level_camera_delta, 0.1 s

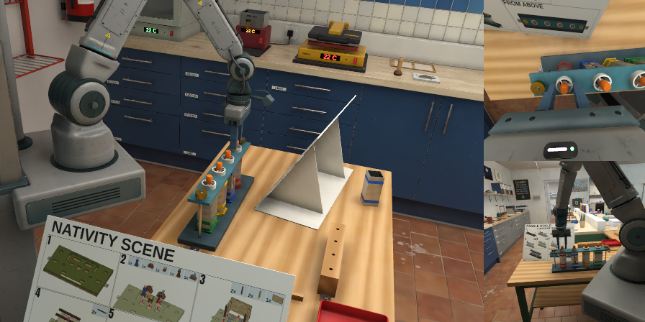R 25 552 1225, 1 100 0, -27 1 -96, 34. Base. Camera 714, 3 45 89, 100 -8 0

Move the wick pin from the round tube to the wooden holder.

R501500500500500500475 B500500500
